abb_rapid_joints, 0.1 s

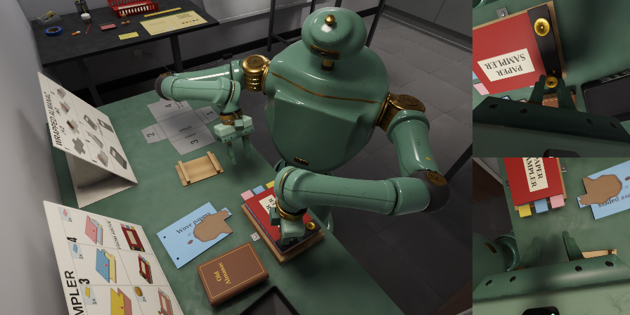R joints 92 57 -59 142 -121 103 -8, 394 -146 119, 22 36 -91, 86 -50 2, 44. L joints 109 20 -86 84 -126 119 146, 560 76 95, 0 0 -100, 84 54 0, 24. Torso joints 212. Base. Camera 926 138 773, -59 -33 -74, -49 87 0
T_ROB_R: MoveAbsJ [92.1,56.9,-59.2,142.3,-121.0,103.3,-8.1], vmax, fine, tool0;
T_ROB_R: g_MoveTo 44.2;
T_ROB_L: MoveAbsJ [109.3,19.8,-85.9,83.6,-126.2,119.1,146.5], vmax, fine, tool0;
T_ROB_L: g_MoveTo 23.6;
Set_torso [212.2];
Set_base [0.0,0.0,0.0];

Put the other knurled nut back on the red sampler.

T_ROB_L: MoveAbsJ [109.0,20.4,-85.9,84.4,-126.3,118.9,146.8], vmax, fine, tool0;
T_ROB_L: g_MoveTo 13.2;
